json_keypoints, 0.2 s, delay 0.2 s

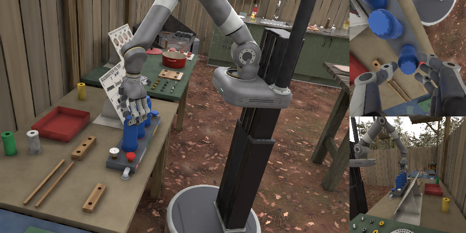R 553 96 208, 0 0 -100, -60 80 0, 58, tips 0 -39 175, 30 31 177, 0 43 178, -30 31 177. Base. Camera 595 1159 813, -19 -86 -48, -98 15 12
{"arm": {"points": [553.1, 96.1, 328.0, 576.8, 65.2, 207.9, 529.4, 127.8, 208.1], "thumb": [0.0, -38.6, 175.4], "index": [30.3, 30.8, 176.5], "middle": [0.0, 43.1, 178.3], "ring": [-30.3, 31.0, 176.8]}, "base": [0.0, 0.0, 0.000]}

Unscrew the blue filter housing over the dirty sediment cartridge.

{"arm": {"points": [551.0, 95.9, 328.1, 543.4, 58.9, 208.0, 559.1, 133.6, 208.2], "thumb": [0.0, -40.6, 175.4], "index": [30.3, 37.8, 177.5], "middle": [0.0, 39.1, 178.3], "ring": [-30.3, 38.0, 177.8]}}
